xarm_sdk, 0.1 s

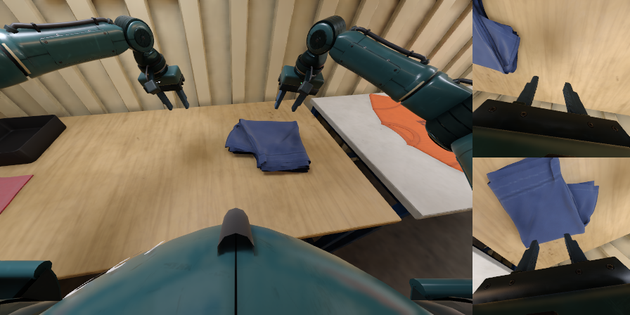R 592 -168 1009, 25 14 -96, 1 99 15, 50. L 598 198 1008, 24 -14 -96, 7 99 -13, 50. Base. Head 0 48. Camera 108 0 1287, 67 0 -74, 0 -100 0
right.set_servo_cartesian([591.6, -168.2, 1008.8, 171.0, 14.3, 177.1])
right.set_gripper_position(389)
left.set_servo_cartesian([598.4, 197.6, 1008.3, -172.2, 14.2, 177.9])
left.set_gripper_position(383)
base.move(0.0, 0.0, 0.0)
head.move(-0.1, 48.1)

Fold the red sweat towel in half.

right.set_servo_cartesian([591.9, -168.3, 1008.6, 171.0, 14.3, 177.1])
left.set_servo_cartesian([598.9, 197.5, 1007.9, -172.2, 14.1, 177.9])
base.move(-3.5, 26.4, 0.3)
